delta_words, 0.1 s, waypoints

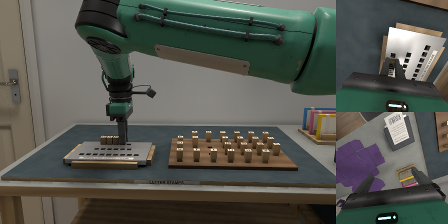R 620 74 780, 0 100 0, -95 0 30, 110. L -140 269 822, 1 100 1, -6 1 -100, 16. Base. Camera 320, 0 22 98, 100 1 0

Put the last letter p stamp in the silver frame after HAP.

R right 0 tipaway 0 L down 1 tipaway 0 open 13 B500500500
